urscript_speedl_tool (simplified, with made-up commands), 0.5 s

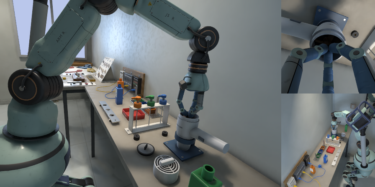R 194 197 476, 0 100 0, -29 0 96, 3, tips 0 -9 146, 9 5 146, -8 5 146. Base. Camera 351, 2 28 96, 100 -8 0

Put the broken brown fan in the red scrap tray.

speedl(in_tool([0.000, 0.000, -0.006, 0.00, 0.00, 0.00]), a=5)
rq_move(167)
set_thumb([0.000, 0.000, 0.000])
set_index([0.000, 0.000, 0.000])
set_middle([0.000, 0.000, 0.000])
set_base([0.000, 0.000, 0.000])
